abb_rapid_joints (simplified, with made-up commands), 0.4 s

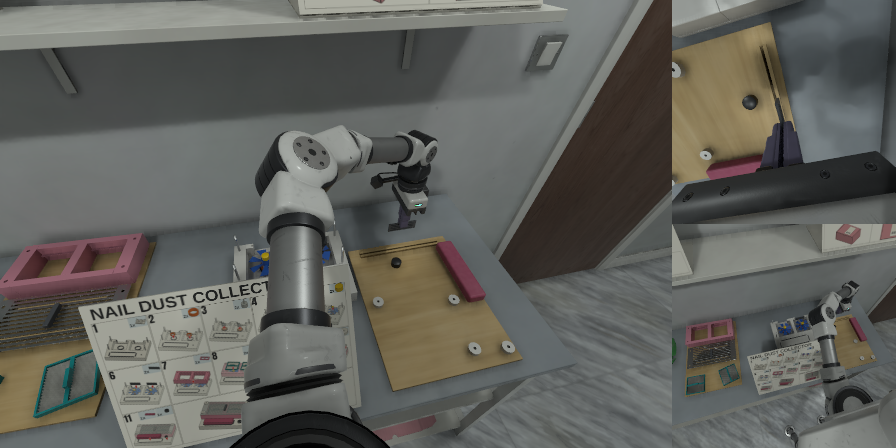R joints 1 106 119 68 63 70 30, 788 -321 110, 0 0 -100, 100 -1 0, 3. Torso joints 676. Base. Camera 250 -17 672, 70 -15 -70, -21 -98 0
MoveAbsJ [1.0,106.1,119.5,68.4,62.7,70.2,30.0], v10, fine, tool0;
g_MoveTo 2.7;
Set_torso [676.5];
Set_base [0.0,0.0,0.0];

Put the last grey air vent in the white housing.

MoveAbsJ [-12.4,110.1,117.4,76.8,62.4,70.1,35.8], v300, fine, tool0;
g_MoveTo 0.0;
